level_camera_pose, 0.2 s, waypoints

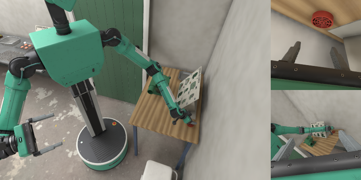R -327 536 311, 87 11 49, 41 40 -82, 110. L 438 1063 700, 77 63 14, -20 2 98, 75. Base. Camera 1151, -1 72 70, 100 2 0
R418634328587511549541540418110 L610766425577563514480502598075 B500500500

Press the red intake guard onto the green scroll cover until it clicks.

L609767425577563514481501598075
